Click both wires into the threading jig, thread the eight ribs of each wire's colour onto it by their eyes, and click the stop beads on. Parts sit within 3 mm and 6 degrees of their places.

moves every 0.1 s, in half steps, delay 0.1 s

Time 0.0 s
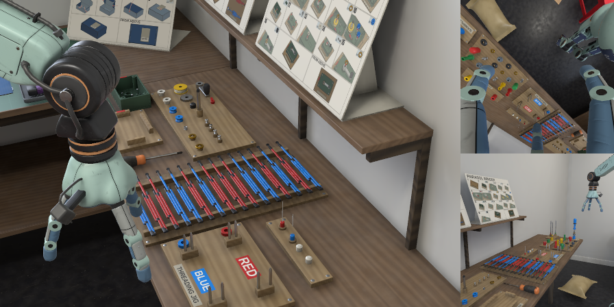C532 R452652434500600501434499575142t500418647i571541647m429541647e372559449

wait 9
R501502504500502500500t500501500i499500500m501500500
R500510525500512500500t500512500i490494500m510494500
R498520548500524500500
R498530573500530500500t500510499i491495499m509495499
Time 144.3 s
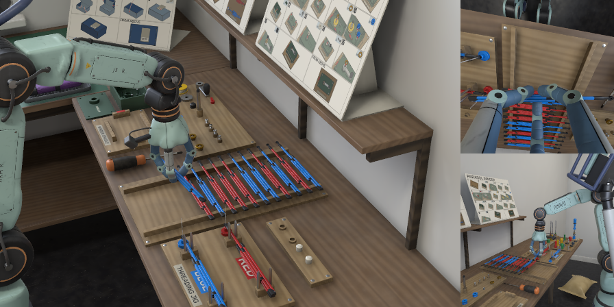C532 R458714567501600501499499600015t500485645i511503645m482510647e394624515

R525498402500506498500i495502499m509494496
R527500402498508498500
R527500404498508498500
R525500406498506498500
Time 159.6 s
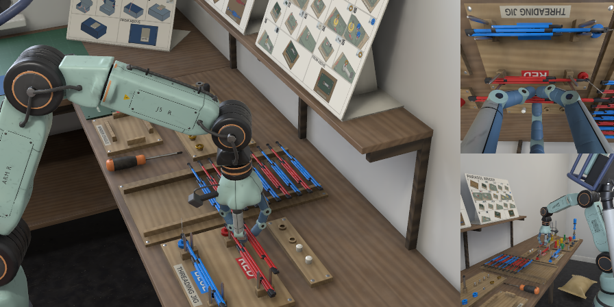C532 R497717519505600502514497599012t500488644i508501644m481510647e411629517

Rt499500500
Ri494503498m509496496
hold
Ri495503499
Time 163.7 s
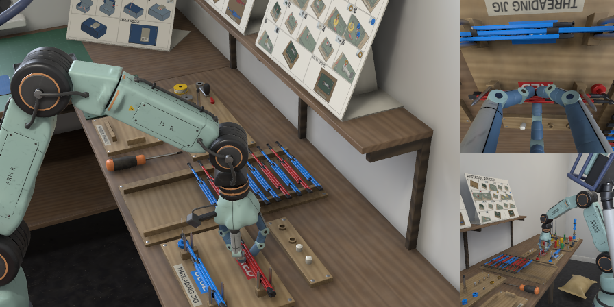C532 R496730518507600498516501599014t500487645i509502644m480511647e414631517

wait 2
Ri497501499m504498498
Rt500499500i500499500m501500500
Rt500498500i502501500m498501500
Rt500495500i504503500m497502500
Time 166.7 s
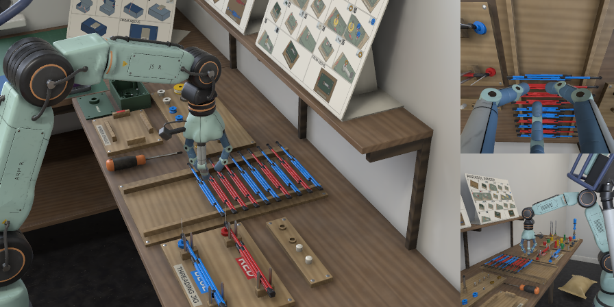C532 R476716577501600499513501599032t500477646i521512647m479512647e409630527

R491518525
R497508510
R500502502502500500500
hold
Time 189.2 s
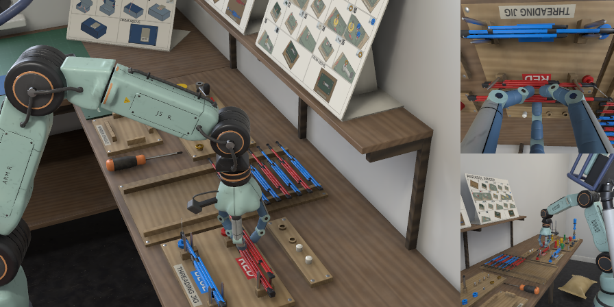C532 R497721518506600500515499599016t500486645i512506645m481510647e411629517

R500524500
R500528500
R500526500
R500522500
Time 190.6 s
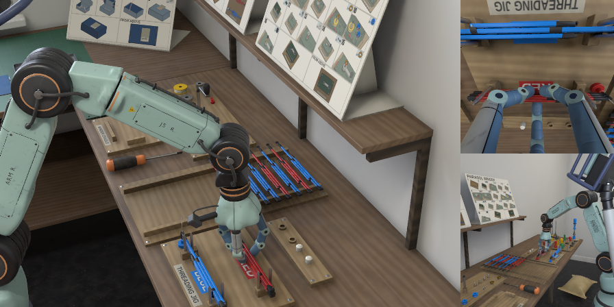C532 R497729517506600500515499599017t500486645i512506645m481511647e414631517

Rt500494500i505503500m496502500
Rt500492501i507505501
Rm500501499
Ri504503501m502499499
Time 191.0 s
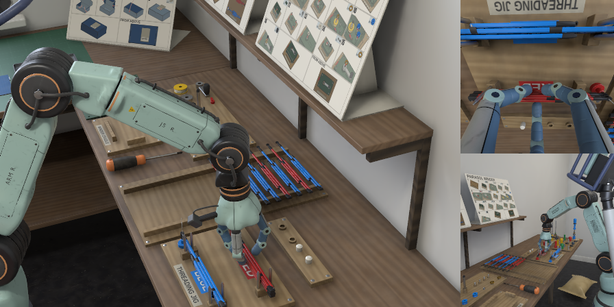C532 R497729517506600500515499599027t500480646i516508645m477513647e414631517

hold
Rt500499500
R500496500m501500500
R500476500
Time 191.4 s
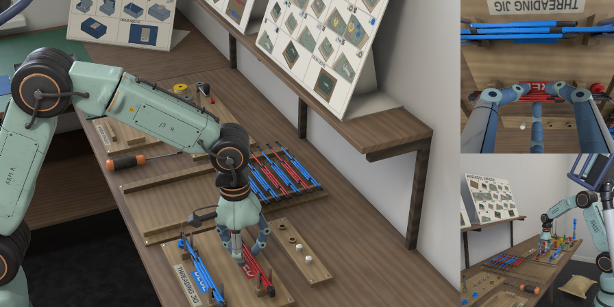C532 R497729517506600500515499599031t500477646i520511646m479512646e414631517

R500454502
R498434514
R496426532
R493448562500500502500
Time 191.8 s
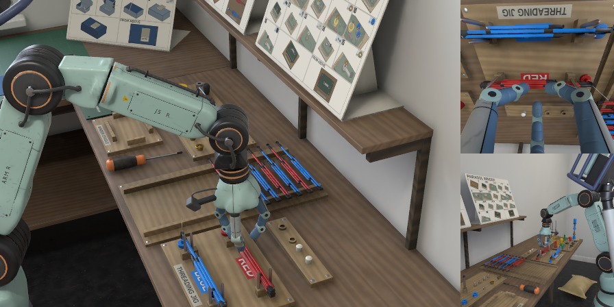C532 R496720519506600500515499599031t500476646i520511646m479512646e411629517

R488478587
R488496601500498504500
R488500605
R488502605
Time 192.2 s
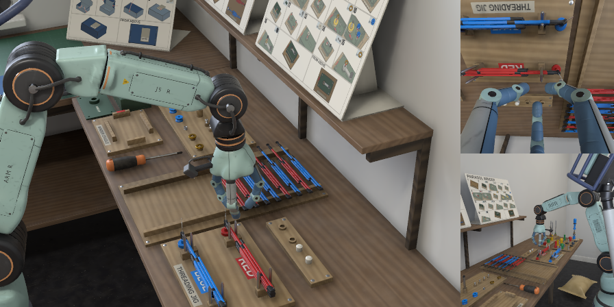C532 R494713536505600499514500599031t500476646i520511646m479512646e409629519

R486502603502500504500
R486502603
R486504605502498504500
R486504605
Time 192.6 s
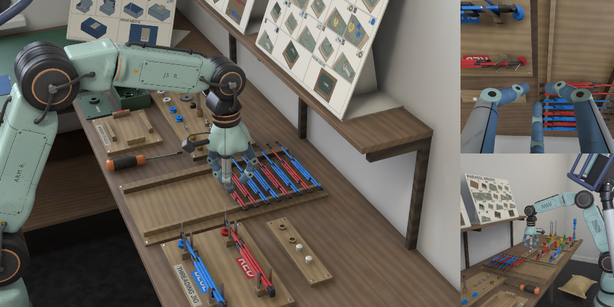C532 R491713561503600499514501599031t500476646i520511646m479512646e412631524

R489508601504498502500
R489520593504498502500
R489532575502500504500
R492532555
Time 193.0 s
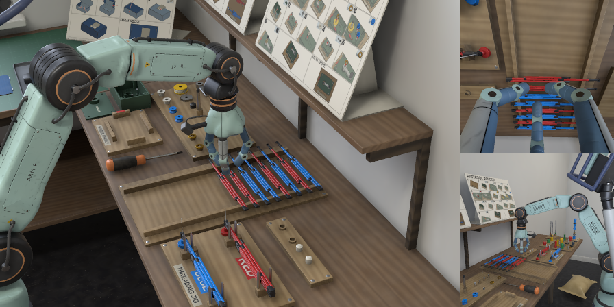C532 R488716582501600499513501599031t500476646i520511646m479512646e418635532

R496524538
R498512518
hold
hold
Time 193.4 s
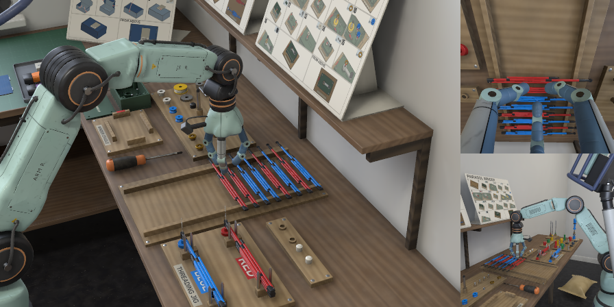C532 R487720589500600499513501599031t500476646i520511646m479512646e421639537

hold
R490512519
R476526537500500502500
R468536551498500504500
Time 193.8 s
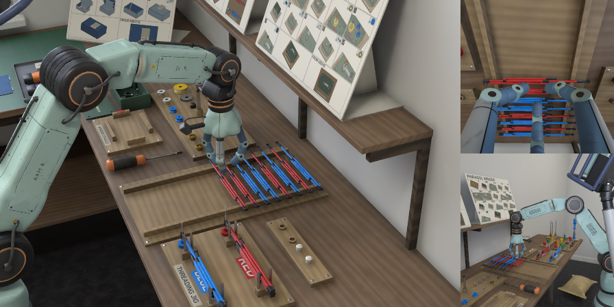C532 R486721590500600500513500599031t500476646i520511646m479512646e421639537

R466538554497500506500
R471532545499500506500
R480522530500500504500
R490518515
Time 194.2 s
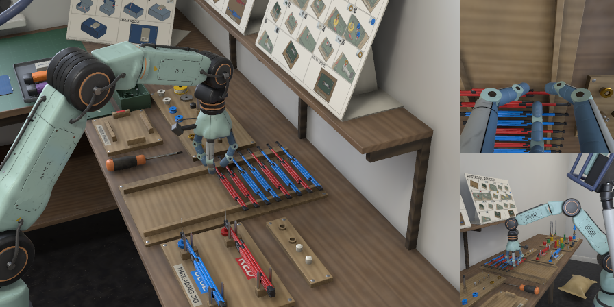C532 R479729602496600498513503599031t500476646i520511646m479512646e422642544

R492518501
R472512485500488500500
R453504473500478500500
R474498477500476500500
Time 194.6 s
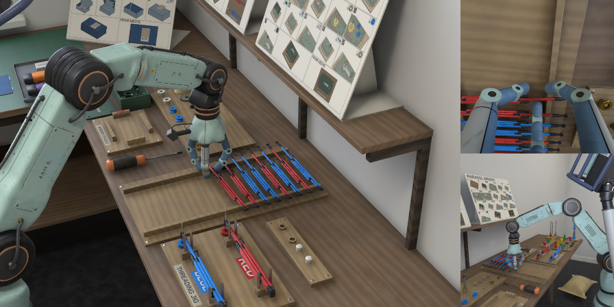C532 R474732601496600497507503600031t500476646i520511646m479512646e421642544

R510500485500480500500
R529506477502488496500
R530510463505496493500
R534508450505500494500
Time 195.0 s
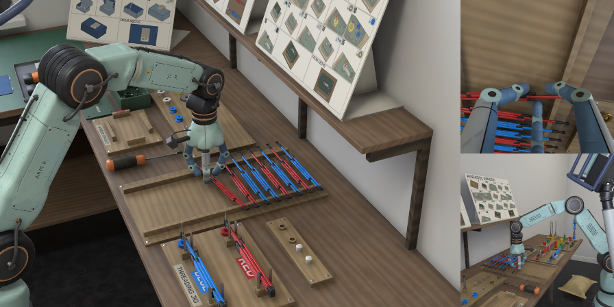C532 R476733595498600498495502600031t500476646i520511646m479512646e419639540

R536504446
R522502464
hold
hold
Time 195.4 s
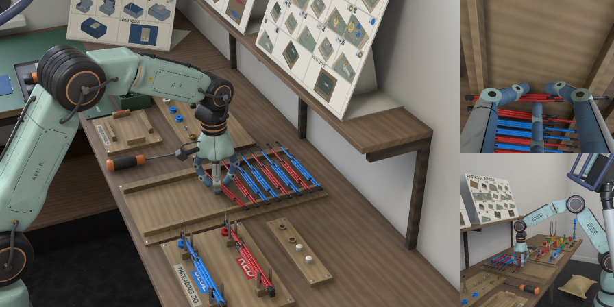C532 R481734587499600500495500600031t500476646i520511646m479512646e420638536

hold
Rt500505500i496498500m504498500
hold
Rt500505500m504498500
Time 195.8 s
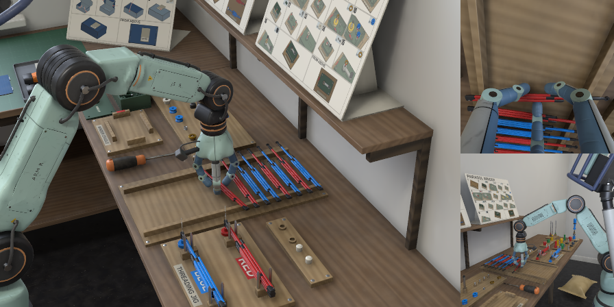C532 R481734587499600500495500600027t500479646i519510646m481511647e420638536

Rt500505500i496498500m504497500
Rt500505500m500499500
Rt500499500i496498500m500500499
Ri495498500m500500499
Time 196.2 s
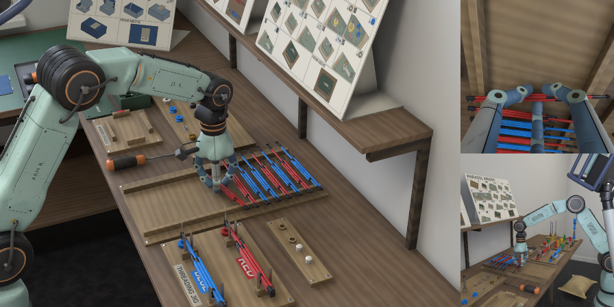C532 R481734587499600500495500600021t500483647i515508647m481511647e420638536

Ri495498500
Ri495498500
Rt500503499i497499498m503498499
Rt500506498i494497496m507496497
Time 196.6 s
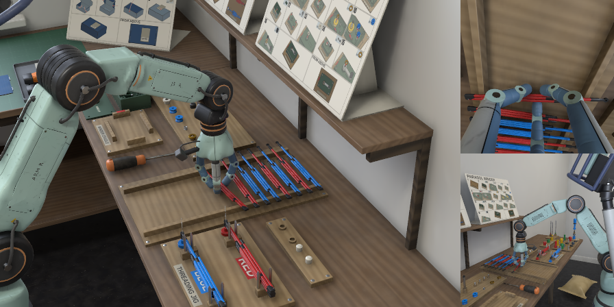C532 R481734587499600500495500600021t500481647i512506647m480511647e420638536

hold
R502498500
R502488500
R500474498
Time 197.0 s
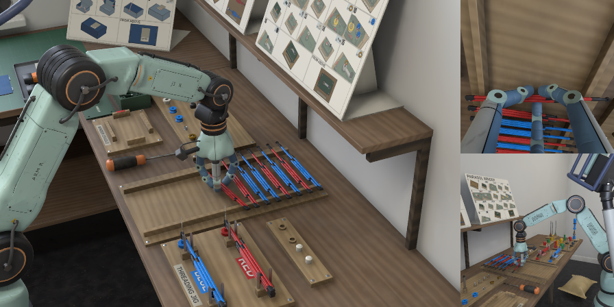C532 R481734587499600500495500600016t500485646i511504645m481510647e420638536

R500454498
R501436494
R504426478500502498500
R511426457500506498500
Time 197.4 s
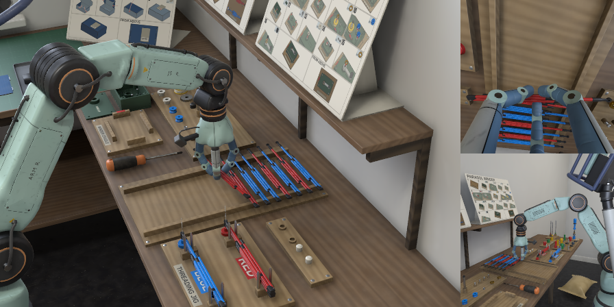C532 R481724586500600500495500600016t500485646i510504645m481510647e417636534

R516448433500508498500m507497497
R520476414500508498500
R521492406500506498500
R523496404500506498500
